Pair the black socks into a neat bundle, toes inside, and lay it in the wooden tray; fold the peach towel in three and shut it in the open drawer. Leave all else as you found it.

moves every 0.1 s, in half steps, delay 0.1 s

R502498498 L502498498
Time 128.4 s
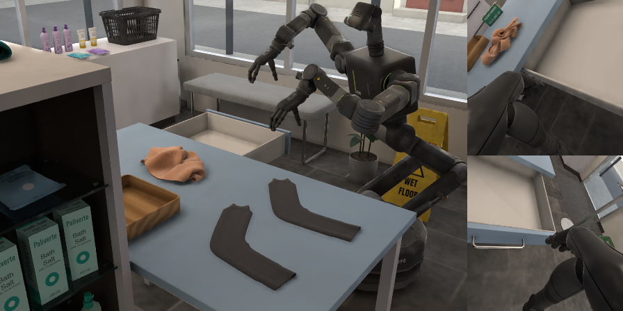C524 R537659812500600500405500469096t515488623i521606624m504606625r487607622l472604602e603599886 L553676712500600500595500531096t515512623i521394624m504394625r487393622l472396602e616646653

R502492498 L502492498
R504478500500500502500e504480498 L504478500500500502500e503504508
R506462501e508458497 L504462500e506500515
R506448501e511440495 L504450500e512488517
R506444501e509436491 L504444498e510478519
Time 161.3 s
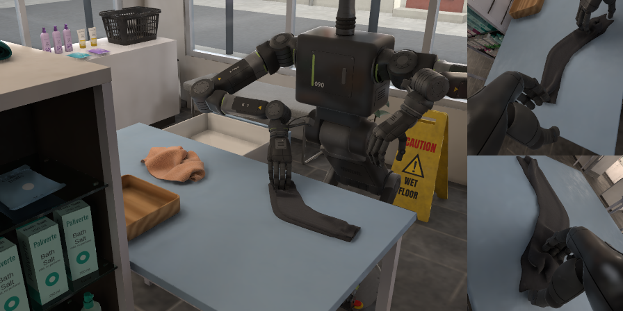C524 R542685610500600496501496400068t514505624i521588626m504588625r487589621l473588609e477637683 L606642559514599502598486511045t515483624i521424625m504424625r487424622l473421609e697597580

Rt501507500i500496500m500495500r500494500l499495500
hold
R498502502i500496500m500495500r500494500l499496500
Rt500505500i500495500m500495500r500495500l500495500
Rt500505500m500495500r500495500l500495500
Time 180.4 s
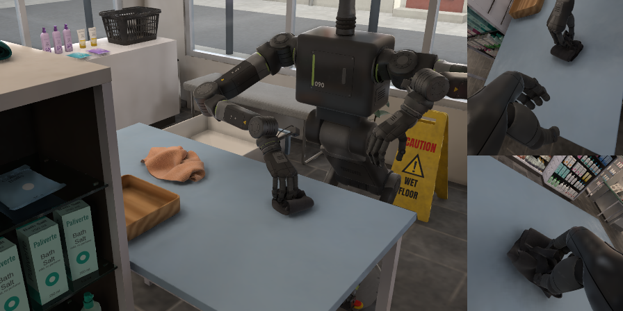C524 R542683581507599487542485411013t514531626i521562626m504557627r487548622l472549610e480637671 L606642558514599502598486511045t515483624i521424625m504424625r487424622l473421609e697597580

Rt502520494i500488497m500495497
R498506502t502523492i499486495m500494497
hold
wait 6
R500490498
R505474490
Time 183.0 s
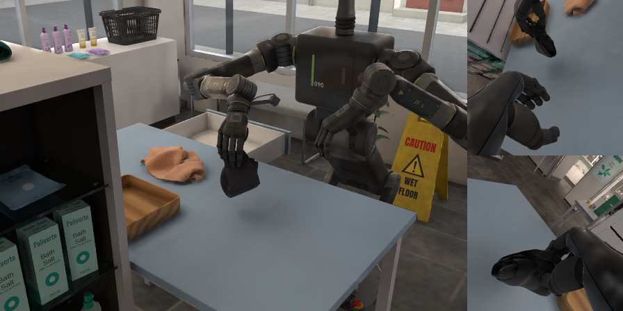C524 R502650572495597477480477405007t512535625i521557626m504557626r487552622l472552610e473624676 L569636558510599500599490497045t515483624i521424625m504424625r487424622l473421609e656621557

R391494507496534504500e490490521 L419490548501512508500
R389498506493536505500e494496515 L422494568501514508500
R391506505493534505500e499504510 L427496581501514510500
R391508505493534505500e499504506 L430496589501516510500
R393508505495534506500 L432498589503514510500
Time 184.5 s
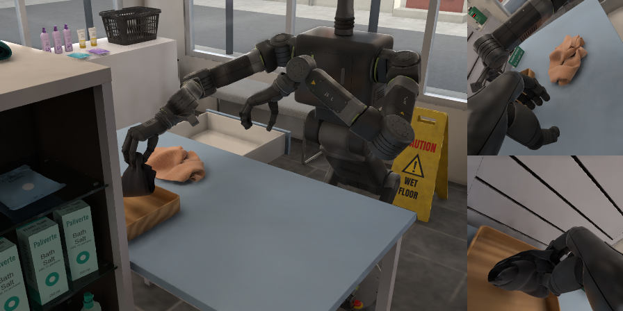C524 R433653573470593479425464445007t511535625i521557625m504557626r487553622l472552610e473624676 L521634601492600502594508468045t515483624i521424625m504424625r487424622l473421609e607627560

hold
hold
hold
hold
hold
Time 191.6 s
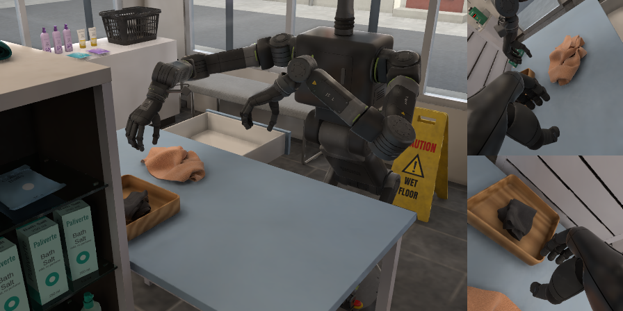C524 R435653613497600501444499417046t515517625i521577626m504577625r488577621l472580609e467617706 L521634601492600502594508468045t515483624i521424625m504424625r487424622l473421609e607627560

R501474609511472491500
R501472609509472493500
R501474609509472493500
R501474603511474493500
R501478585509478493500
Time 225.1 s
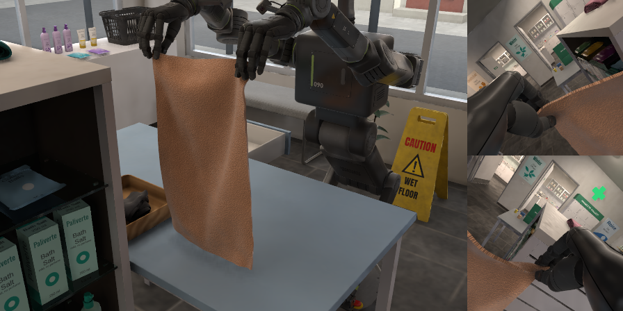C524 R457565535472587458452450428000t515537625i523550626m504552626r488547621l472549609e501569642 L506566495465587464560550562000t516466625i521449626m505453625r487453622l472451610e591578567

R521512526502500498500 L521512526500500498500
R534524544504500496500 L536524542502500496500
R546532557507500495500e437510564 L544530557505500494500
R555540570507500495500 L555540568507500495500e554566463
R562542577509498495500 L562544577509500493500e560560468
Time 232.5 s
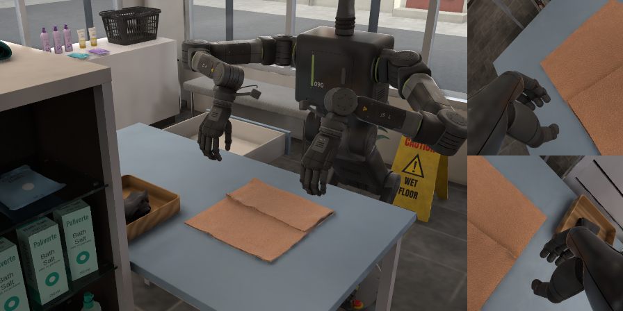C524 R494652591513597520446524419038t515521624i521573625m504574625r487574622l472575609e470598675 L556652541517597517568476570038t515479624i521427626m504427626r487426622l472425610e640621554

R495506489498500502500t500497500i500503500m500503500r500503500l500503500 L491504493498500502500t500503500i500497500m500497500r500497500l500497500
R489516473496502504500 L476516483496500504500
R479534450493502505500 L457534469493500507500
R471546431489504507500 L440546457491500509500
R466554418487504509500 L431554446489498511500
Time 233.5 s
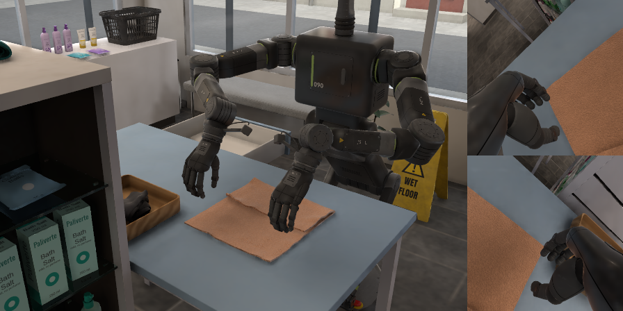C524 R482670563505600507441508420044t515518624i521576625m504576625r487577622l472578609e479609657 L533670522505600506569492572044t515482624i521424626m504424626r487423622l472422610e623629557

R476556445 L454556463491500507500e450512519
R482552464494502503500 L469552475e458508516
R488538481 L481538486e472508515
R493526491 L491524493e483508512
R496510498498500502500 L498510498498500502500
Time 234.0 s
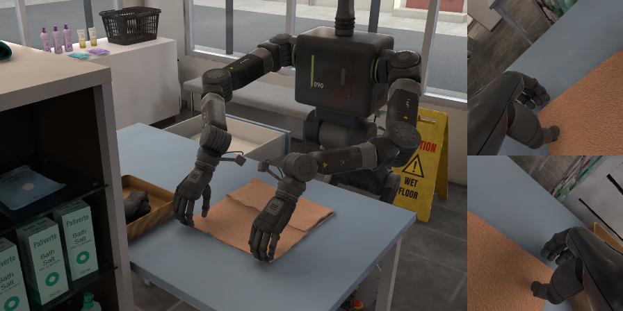C524 R477683549501600501439501421044t515518624i521576625m504576625r487577622l472578609e489618646 L522683513501600501569499573044t515482624i521424626m504424626r487423622l472422610e611632561

R500502502
Rt501500500
L500502502
hold
R500502502
hold
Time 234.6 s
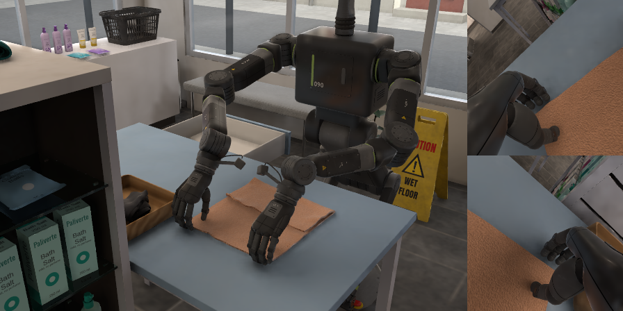C524 R476685549500600500439500421045t515517624i521576625m504576625r487577622l472578609e490619646 L521685513500600500569500572044t515483624i521424626m504424626r487423622l472422610e611632561

R500504502t500505500i500495500m500495500r500494500l500494500 L502504502t500495501i500506500m500506500r500505500l500503500
hold
Rm500495500r500494500l500494500 Lt500494500i500507500m500506500r500505500l500503500
R500504502t500504500i500496500m500495500r500494500l500494500 Lt500493500i500507500m500506500r500505500l500504500
Rt500504500i500496500m500495500r500494500l500495500 Li500507500m500506500r500505500l500504500
Ri500496500m500495500r500494500l500495500 Lt500494500i500507500m500506500r500505500l500504500
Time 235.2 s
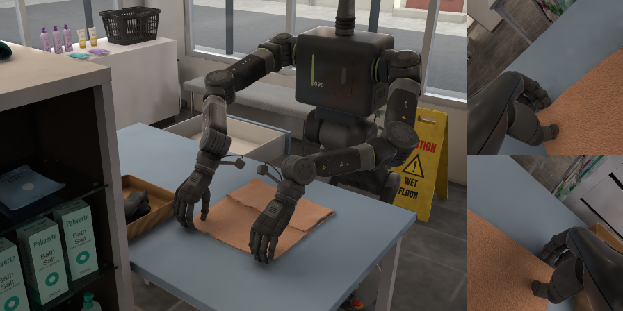C524 R476685549500600500439500421036t514519624i521570625m504569625r487568622l472570609e491619646 L521685513500600500569500572031t515479625i521433626m504432626r487431622l472427610e610632561

Rt501505500i500496500m500495500r500494500l500495500 Lt500493499i500507499m500506499r500505500l500505500
Rt501505500i500496500m500495500r500494500l500495500 Lt501492499i500507499m500506499r500505500l500505500
Rt501506500i500496500m500495500r500494500l500495500 Li500507500m500505500r500506500l501506500
Rt501506500i500496500m500495500r500494500l500496500 L500506502t500494500i500505500m500504500r500506500l501506500
Rt500507500i500496500m500495500r500494500l500496500 Lt500495500i500505500m500504500r500506500l500506500
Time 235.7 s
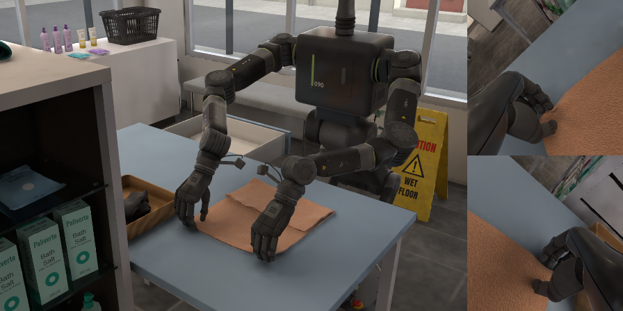C524 R476685549500600500439500421026t515522625i521564625m504562625r487559622l472562609e491619646 L521685513500600500569500572015t515472624i521443626m504441625r487439622l472434610e610632561

Rt500507500i500495500m500495500r500494500l501496500 Lt500494500i500506500m500505500r500506500l500506500
Rt500507500i500495500m500495500r500494500l501496500 Lt501499499i500506499m500505500r500506500l500506500
Rt500508500i500495500m500495500r500494499l500496500 L502506500i500507498m500505500r500506500l500506500
Rt501508499i500495500m500495500r501494499l500496500 Lm500506499r500506500l500506499
Rt501509499i500495500m500495500l500496500 Lm500506500r500506500l500506499
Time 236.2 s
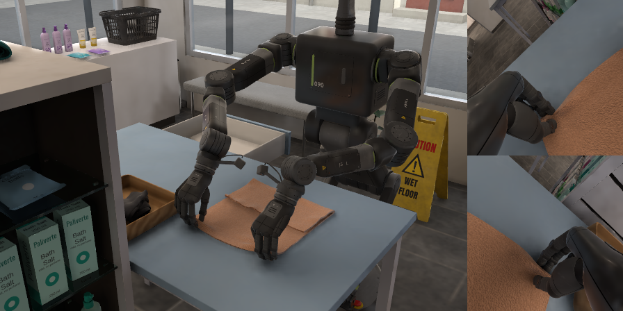C524 R476685549500600500439500421012t514529625i521557625m504554626r487549622l472556609e491619645 L521685513500600500569500572007t515472624i521453625m504447626r487448622l472444610e610632561

Rt501509499i500495500m500495500l500496500 Lm500506500l500506500
Rt500503500i500494500m500495500l500495500 L504506502t501491499i500503499m500501499
Ri500494499 Lt501484497i499506498m501502498
Rt501506499i500497499m500498499 Lt502478494i499508496m501504496
Rt501514497i499494498m500496498
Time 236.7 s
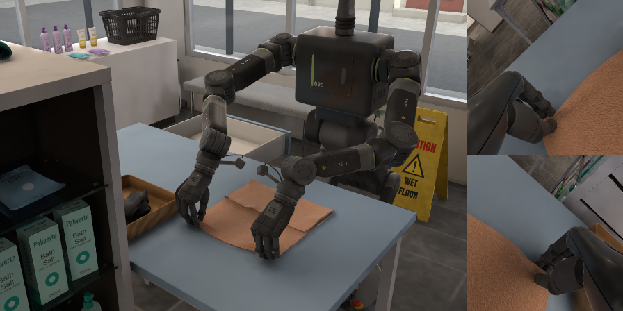C524 R476685548500600500439500421004t515531625i522552626m504549627r488547621l472549609e491619646 L521685513500600500569500572004t515471624i521453624m504450626r487453622l472451610e610632561

Rt502520494i499491497m500495497 L502506502
Rt502524492i499489495m501493496 Lm500505498
Ri499488495 Li497510496
hold
Rt502523492m500492496
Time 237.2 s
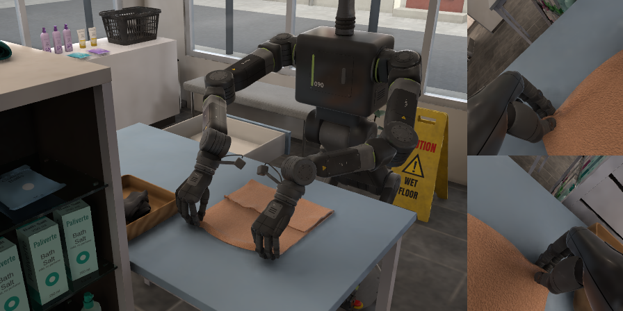C524 R476685548500600500439500421002t515534625i523551626m505550627r488547621l472549609e491619646 L521685513500600500569500572002t514469624i521452625m504450625r487453622l472451610e610632561

hold
Ri497489496
hold
R500504504
R501498508 L504500504
R503490512 L505490507
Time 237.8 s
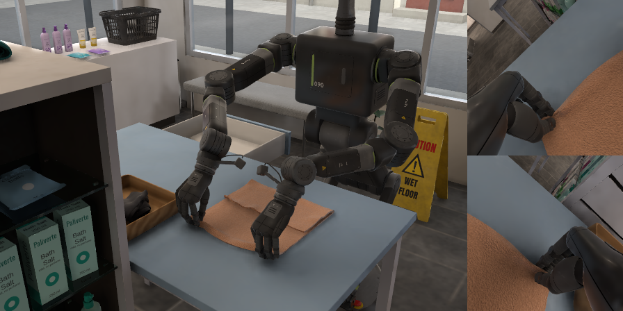C524 R476685548500600500439500420002t514533625i520551626m504550626r488547621l472549609e491619646 L521685513500600500569500572002t514469624i520453624m504450625r487453622l472451610e610632561

R504474517 L505474511
R508456519498500502500 L506456517498498502500
R510446521 L506446519
R512450521 L506450517
R508462517 L503462512
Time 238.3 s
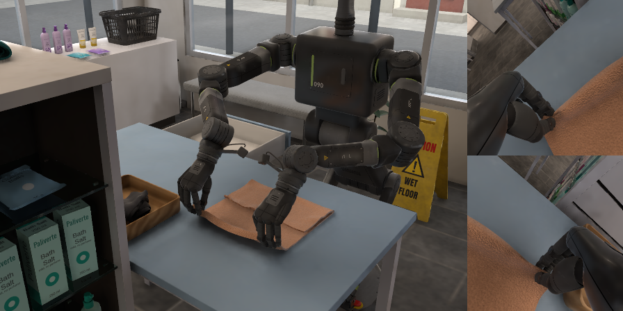C524 R478677552499600499439499421002t514533625i520551626m504550626r488547621l472549609e485615650 L522677516499600499568501573002t514468624i520453624m504450625r487453622l472451610e614631560

R505476511 L503474508
R504488504500500500500 L501486506
hold
hold
hold
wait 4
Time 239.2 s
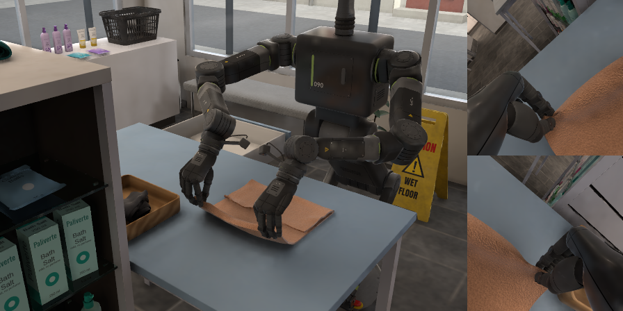C524 R479673554499600499439499421002t514533625i520551626m504550626r488547621l472549609e483613652 L522673517499600499568501573002t514468624i520453624m504450625r487453622l472451609e615629559

R509486513 L509486511500500502500
R520474524500500502500 L520472522
R536454540e477472528 L534454540498502502500
R550442556e472464537 L546442555498502502500
R561440571498500502500e469466543 L559440569498502502500
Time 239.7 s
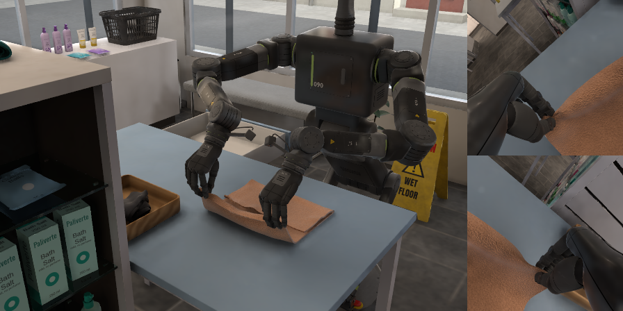C524 R483667559498600498439498421002t514533625i520551626m504550626r488547621l472549609e480610656 L527667522498600498569503573002t514468624i520453624m504450625r487453622l472451610e620629557

R568450580e473476543 L568448580498500502500e570490489
R574466584e478484540 L573466586e573494494
R575478586500500500500e482494536 L575480588500500500500
R577500589500500502500e487502529 L577500589500500500500
R575514586498500502500e492510521 L575514586500500502500
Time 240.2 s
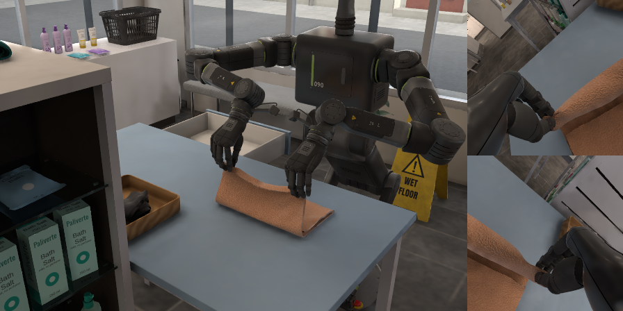C524 R501657580496600496439495421002t514533625i520551626m504550626r488547621l472549609e473604667 L544657543496600496569506572001t514468624i520453624m504451625r487453622l472451609e638628556

R574532582e494522515 L574532582
R568546576500500500500e499532506 L568544578500502500500
R558558564500500500500e504538500 L557556566500502500500
R545562551498500502500e506542499 L543562551498500502500
R530564537e508544499 L530564535
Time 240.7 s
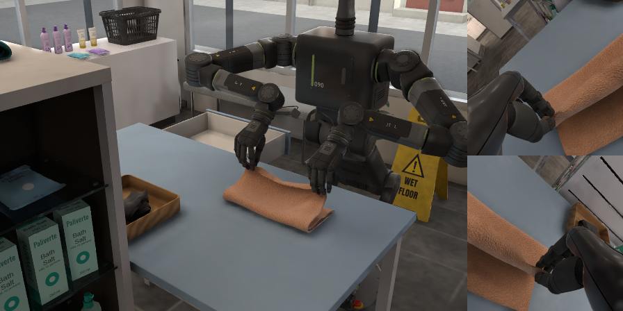C524 R517668599495600494439493421002t514533625i520551626m504550627r488547621l472549609e472610670 L560668562494600495569508572001t514468624i520453624m504451625r487453622l472451609e655632560

R521562526e508540499 L521562526
R512546515 L512548517
R509530511r500501500 L507530511t503483495i500509496r500499500
R505514507t502512496i501502500m500502499r499509502l497508502 L503514506t502492498i501499500m500495500r499492501l498493501
R502506504t501492499i501518501m500521501r498523503l497521503 L502504502t501509501i502477504m500480502r498476502l497479502
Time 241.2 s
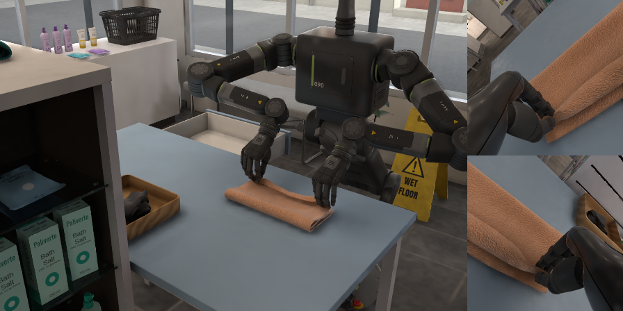C524 R521680604495600494439492421002t514533625i520551626m504550627r488548622l472549609e474619670 L564680567494600494569509572001t514468624i520453624m504451625r487453622l472451610e660637564

Rt501477500i500529500m500528501r499529500l500533500 Lt501521501i500466501m500470502r499466501l500467500
Rt501474500i500528499m501529500r501522499 Lt500524500i500467500m500477500r500477499l502473499
Rm501515498r502511498 Lt500515499i499486498r502491498
Rt500494499m500507498r501509499l502507499 Li500494499m500492499r502494498l502494499
Rr500506499 Lt500501500m500495499l501497499
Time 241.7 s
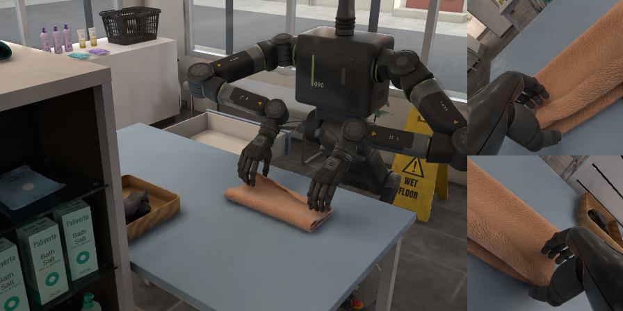C524 R521680604495600494439492421058t515510625i521583626m504582626r488578622l472583610e474619670 L564680567494600494569508572055t515489624i521418626m504421626r487422622l472416610e661637564

hold
hold
hold
hold
hold
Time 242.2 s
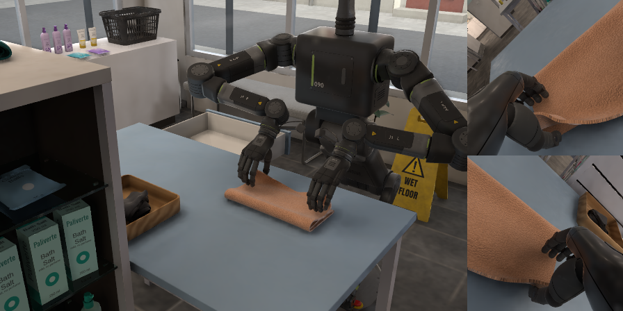C524 R521680604495600494439492421059t515510624i521584626m504584625r488584621l473586609e474619670 L564680567494600494569509572058t515490624i521417626m504417625r488416621l473414609e661637564

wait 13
Rt500506500i500495500m500495500r500495500l500496500 Lt500494500i500505500m500505500r500505500l500505500
hold
Rt500506500i500495500m500495500r500495500l500496500 Lt500494500m500505500r500505500l500505500
Rt500504500i500495500m500495500r500495500l500497500 Lt500496500i500505500m500505500r500505500l500505500
Rt500504500i500495500m500495500r500495500l500496500 Lt500496500i500506500m500505500r500505500l500505500
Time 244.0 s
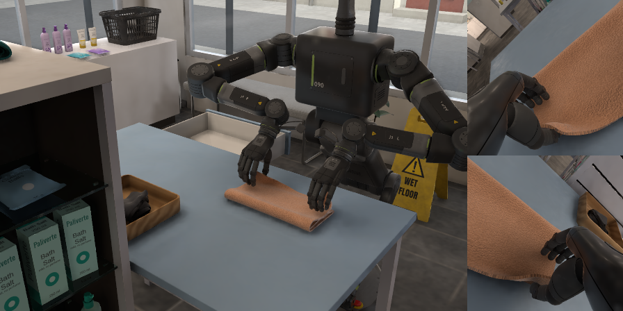C524 R521680604495600494439492421049t515515624i521579626m504579625r488579621l473582610e474619670 L564680567494600494569509572048t515485624i521421626m504422625r488421621l473419609e660637564

Rt500504500i500495500m500495500r500495500 Lt500496500i500506500m500505500r500505500l500505500
Ri500494500m500495500r500495500l500497500 Lt500496500i500506500m500505500r500505500l500505500
Rt500504500i500494500m500495500r500495500l500496500 Lt500496500i500506500m500505500r500505500l500505500
Ri500494500m500495500r500495500 Lt500496500i500506500m500505500r500505500l500505500
Rt500504500i500494500m500495500r500495500l500496500 Lt500496500i500506500m500505500r500505500l500505500
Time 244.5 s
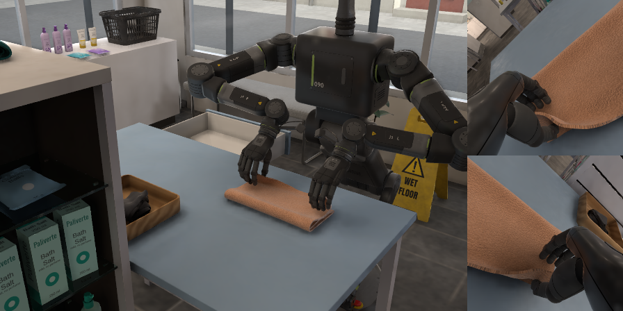C524 R521680604495600494439492421034t516521624i521569626m504570625r488570621l473576610e474619670 L564680567494600494569509572032t515478624i521431626m504431625r488430621l472428609e660637564

Rt499504500i500494500m500495500r500495500l500496500 Lt500496500i500506500m500505500r500505500l500505500
Rt499504500i500494500m500495500r500495500l500496500 Lt500496500i500506500m500505500r500505500l500505500
Rt500504500i500494500m500494500r500495500l500496500 Lt500496500i500507499m500505500r500505500l500505500
Rt500504500i500494500m500494500r500495500l500495500 Lt500495500i500507499m500505500r500505500l500505500
Rt500505500i500494500m500494500r500495500l500495500 Lt500495500i500506500m500505500r500505500l500505500
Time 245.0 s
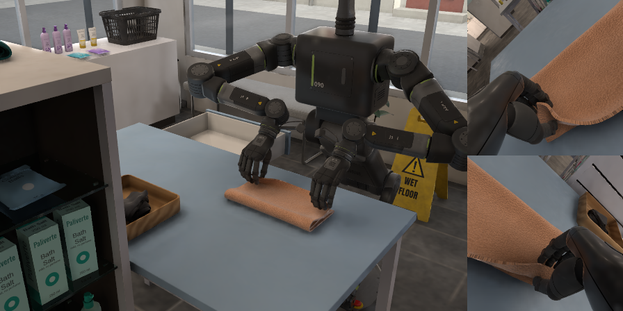C524 R521680604495600494439492421020t515526624i521560626m504562626r488563621l472570610e474619670 L564680567494600494569509572018t515473624i521441625m504438625r488438622l472436609e661637564

Rt500505500i500494500m500494500r500495500l500494500 Lt500495500i500504500m500505500r500505500l500505500
Rt500505500i500494500m500494500r500495500l500494500 Lt500495500i500505500m500505500r500505500l500505500
Rt500505500i500493499m500494499r500495500l500494500 Lt500495500i500505500m500505500r500505500l500505500
Rt500505500i500493499m500494500r500495500l500494500 Lt499495500i500505500m500505500r500505500l500505500
Rt500505500m500494500r500495500l500494500 Lt499495500i500506499m500505500r500505500l500505500
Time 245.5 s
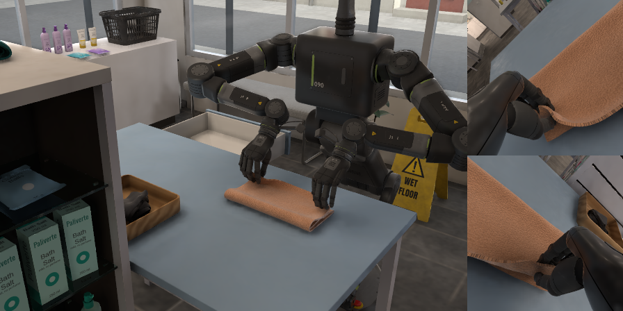C524 R521680604495600494439492421004t515533625i521551626m504553625r488555622l472561610e474619670 L564680567494600494569509572004t516466625i521448626m504446625r488445622l472444609e661637564

Rt500506500i500496499m500494500r500495500l500494500 Lt499494500m500505500r500505500l500505500
Rt500506499i499497499m501497499r500494500l500492500 Lt500492499m500506499r500505500l501505500
Rt501514496i499493497m501495497r500496500l500493500 Lt501489497i499506498m500503498
Rt501521493i498489495m501493496 Lt501481494i498510496m501505497
Rt502523492i498487495 Lt502476492i498513495m501507497
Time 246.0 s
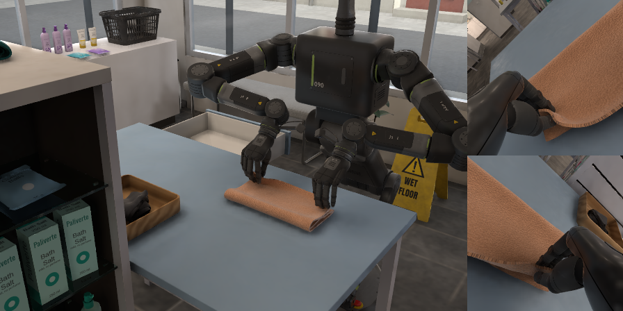C524 R521680604495600494439492421002t515534625i521550626m504550627r488547622l472550610e474619670 L564680567494600494569509572001t515465626i522450626m504449626r488452622l473451609e660637564

Lt502476492
Rm501492496 Lm500507497
hold
hold
Lt502476491
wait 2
R498490498 L496490498
R495478493 L493480493
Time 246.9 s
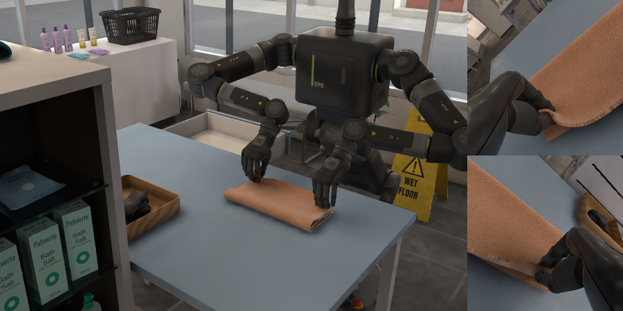C524 R521680604495600494439492421001t514534625i519550625m504550627r488547622l472549610e474619670 L564680567494600494569508572000t515465626i522450625m503450626r488453622l473451609e660637564

R487464487 L487464487
R482452480 L482452482
R475444473502500498500e492460499 L477442473500500498500
R471442469504500496500e494456497 L471442469502500496500
R469446467505500494500e494460501 L469446467507500495500
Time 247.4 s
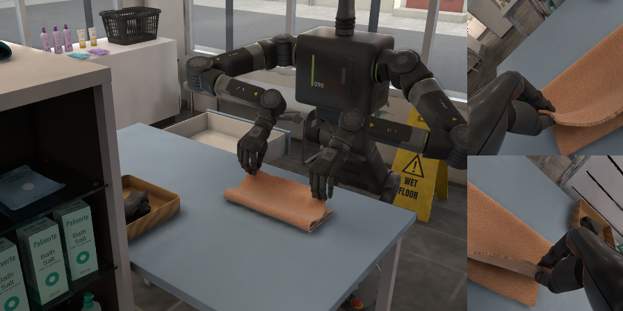C524 R517670598496600495439493421001t514534625i519550625m504550627r488547622l472549610e473614670 L560670561495600494569508572000t515465626i522450625m503450626r488453622l473451609e657634562

R471454467507500495500e498466496 L471452467507500493500
R476466475505500494500 L478466476507500493500
R486476482502500496500 L486476484
R492488495 L493488493
R498494500
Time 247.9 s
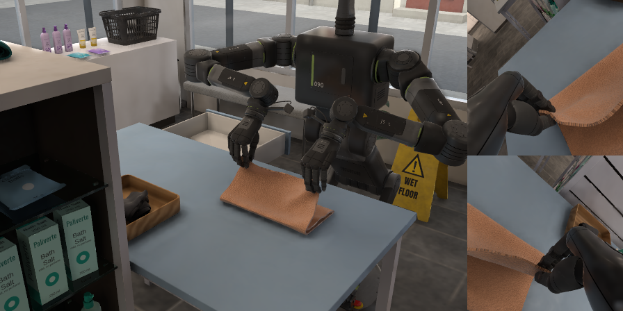C524 R511661591500600499439499421001t514534625i519550625m504550626r488547622l472549610e472606670 L554661555499600500569501572000t515465626i522450625m503450626r488453622l473451609e648630558

R500496502500500500500
hold
R502498502
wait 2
R502500504
hold
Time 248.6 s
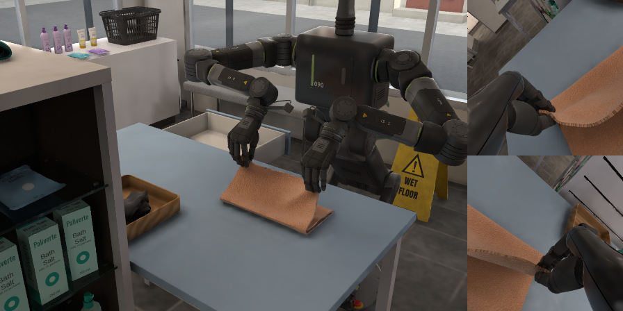C524 R511661591500600499439499421001t514534625i519550625m504550626r488547622l472549610e472606669 L554661554499600499569501573000t515465626i522450625m503450626r488453622l473451609e648630557

hold
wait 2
R505508509 L507506509
R512518517498500502500 L514516518
R521532530498498504500 L525532531498500502500
R526544537495498506500 L532544540496498504500
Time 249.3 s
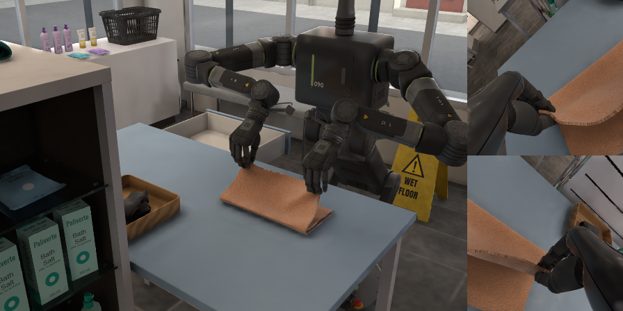C524 R513664594499600498439498421001t514534625i519550625m504550626r488547622l472549610e472607670 L556663556499600499569501573000t515465626i522450625m503450626r488453622l473451609e649630558

R528554537496498504500 L534554540493498505500
R526556535494500503500e506536503 L530556535
R521554528496500504500 L521554528496500504500
R516548520496500504500 L516546520
R511534513 L511532513498500502500
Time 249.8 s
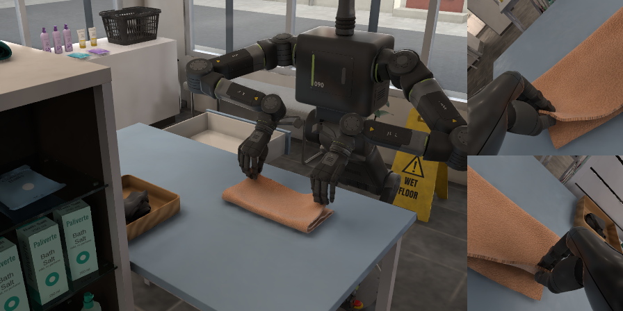C524 R518676601496600495440493420001t514534625i519550625m504550627r488547622l472549610e473616671 L563676564496600495568506573000t515465626i522450625m503450626r488453622l473451609e658636563

R505518509t502521492i501488495m500493496 L505518509498500502500t502477492i498512495e510502503
R502506504t502511496i502498499m500502499r499509501l498507501 L502508504t501488495i499501499m500497499r498491502l498492502
Rt501491499i503520502m499521501r499523502l497520502 Lt500509499i500482502m500479501r498477502l496477502
Rt500477500i501531501m500529500r500530501l500533500 Lt500524499i500470501m500470500r499470500l499469501
Rt500474500i500530499m500523499r500526499 Lt500528500i499471500m501476500l502474498
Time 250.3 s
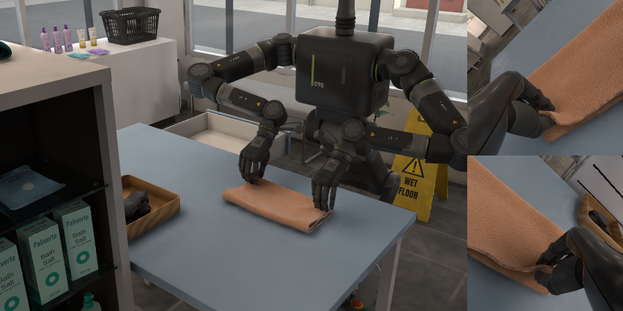C524 R520681603495600494440492420014t515532624i521560627m503562627r486562623l469562612e474620671 L564681566495600494568508573012t515467625i522442627m503438627r486438624l470436612e660637564

Rt500483500i500516498r501515498 Lt500518499i499485498r502490498
Ri500506499m501507499r501508499l502507498 Lt500506499i499492498m500493499r501492499l502493498
Rl501504499 Li500496499
hold
Lm500499500
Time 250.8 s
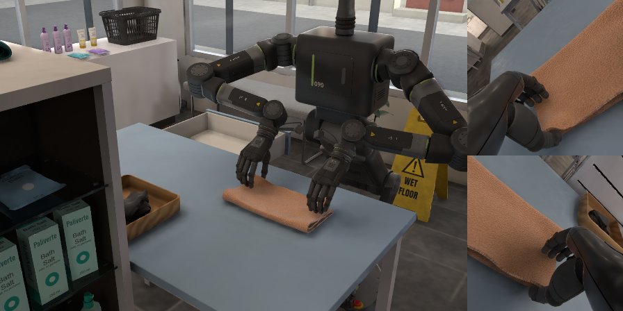C524 R520681603495600494440492420058t515510625i521583626m504583626r488584622l472586609e474620671 L564681566495600494568508573058t515490624i521417625m504417625r487417622l473415609e660637564

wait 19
R500496500
hold
hold
hold
R503498506498500502500 L503496508498500502500
R509498511494500503500 L507496513495500506500
R511508513491498505500 L508506515493500507500
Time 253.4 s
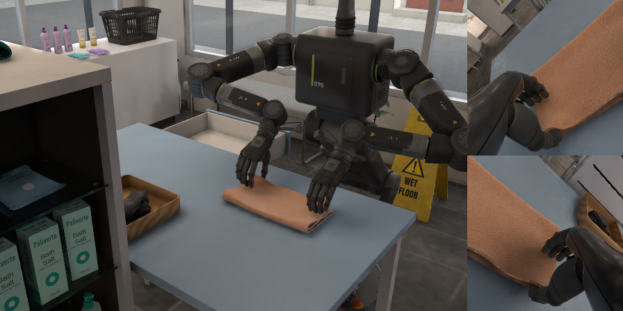C524 R520681603495600494440492420059t515510625i521583626m504583626r488584622l472586609e474620671 L564681566495600494568508573058t515490624i521417625m504417626r487416622l473414609e660638564

R509516511491498507500 L509516513493500507500
R505522509493500507500 L507520511493500507500
R504518504493500505500e505512494 L503518506495500506500
hold
R500508502
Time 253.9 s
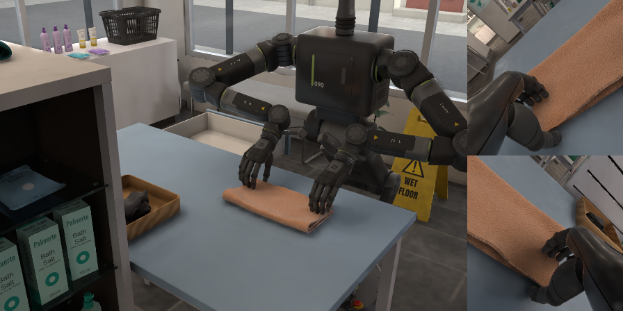C524 R522684605490598486441483421059t515510624i521583626m504583625r488584622l472586609e475624671 L566684568488599488567517572059t515490624i521417625m504416626r487416622l473414609e664640567

L498504500
Rm499500500
hold
R498506502
Lt501500501
Rt501505500i500495500m500495500r500495500l500495500 Lt500494501i500505500m500505500r500505500l500505500
Lt500494500
Rm500495500r500495500l500495500 Lt500495500i500505500m500505500r500505500l500505500
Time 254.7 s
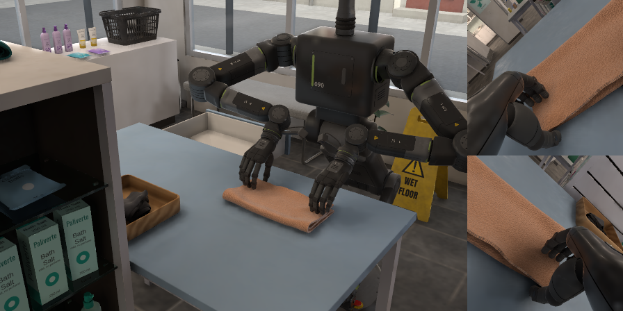C524 R522684605490598486442483421055t515511624i521581626m504582626r488582622l472583609e475623671 L566684569488599488567517572055t515489625i521419625m504418626r487419622l473417609e663640567

Rt500505500i500495500m500494500r500495500l500495500 Lt500496500i500505500m500506500r500505500l500505500
Ri500495500r500495500l500495500 Lt500496500i500505500r500505500l500505500
Rt500504500i500494500m500494500r500494500l500495500 Li500505500m500506500r500505500l500505500
Rt500505500i500494500m500494500r500494500l500495500 L500506500t500495500i500505500m500506500r500505500l500505500
Ri500494500m500494500r500494499l500495500 Lt500495500i500505500m500506500r500505500l500505500
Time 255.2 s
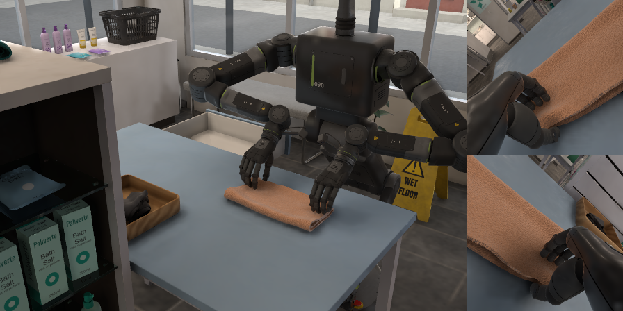C524 R522684605490598486442482421045t515515624i521575626m504575626r488575622l472576609e475623671 L566684569488599488567517572044t515484625i521425625m504425626r487426622l473424609e664640567

Rt500505500i500493500m500494500r500494499l500495500 L500506500i500505500m500506500r500505500l500505500
Rt500505500i500493500m500494500r500494500l500495500 Lt500495500i500506500m500506500r500505500l500505500
R500506502t500505500i500493500m500494500l500495500 Lt500495500i500506500m500506500r500505500l500505500
R500506502t500505500i500492499m500494499r500495500l500495500 Lt500494500i500506500m500507500r500505500l500505500
R500506502t500505500i500492499m500494499r500495500l500495500 Lt500494499i500507499m500507499r500506500l500505500
